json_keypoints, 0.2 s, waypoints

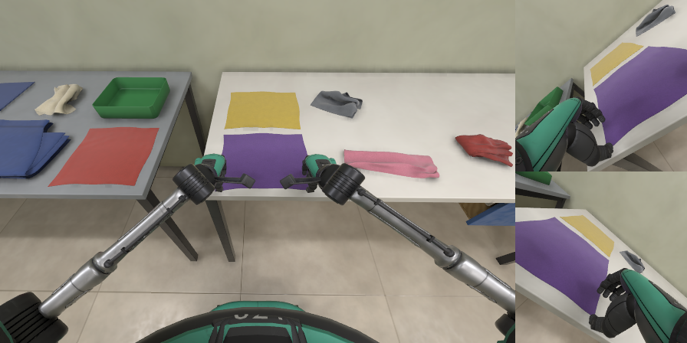R 468 -147 847, 16 0 -99, 99 0 16, 40, tips 15 19 124, 21 74 125, 4 75 125, -13 75 122, -27 77 109. L 471 108 846, 17 0 -99, -99 -1 -17, 40, tips 15 -19 124, 21 -74 125, 4 -74 126, -13 -75 122, -28 -77 109. Base. Head 0 49. Camera 104 0 1359, 61 0 -79, 0 -100 0
{"right": {"points": [449.3, -146.9, 965.1, 438.7, -147.3, 841.8, 498.2, -147.0, 851.4], "thumb": [14.9, 19.2, 124.1], "index": [20.8, 74.5, 125.3], "middle": [4.1, 74.6, 125.3], "ring": [-12.5, 74.5, 121.9], "little": [-27.2, 76.6, 108.9]}, "left": {"points": [451.2, 107.8, 963.9, 441.8, 107.5, 840.6, 500.9, 108.1, 850.6], "thumb": [14.8, -19.3, 124.2], "index": [20.8, -74.1, 125.2], "middle": [3.7, -74.3, 125.6], "ring": [-12.9, -75.3, 121.8], "little": [-27.8, -77.0, 109.2]}, "base": [0.0, 0.0, 0.000], "head": [0.001, 0.850]}

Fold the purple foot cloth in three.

{"right": {"points": [467.1, -144.9, 958.0, 441.3, -145.3, 837.0, 501.8, -145.0, 839.2], "thumb": [15.0, 19.0, 124.2], "ring": [-12.5, 74.3, 121.8], "little": [-27.2, 76.7, 108.9]}, "left": {"points": [467.8, 107.8, 957.0, 442.3, 107.5, 835.9, 502.4, 108.1, 838.2], "thumb": [14.9, -19.1, 124.2], "little": [-27.9, -77.2, 109.2]}, "base": [0.0, 0.2, 0.000]}
